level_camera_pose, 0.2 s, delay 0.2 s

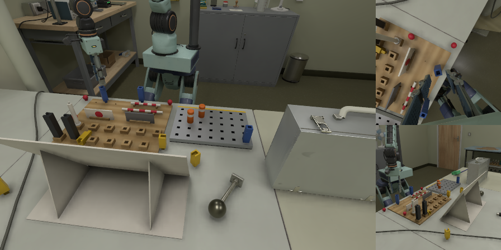R -388 396 815, -1 100 -1, -58 0 82, 47. Base. Camera 533, 2 63 78, 100 -3 0
R403599454499600499442500582047 B500500500

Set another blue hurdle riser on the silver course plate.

R403601453499600499443500582047
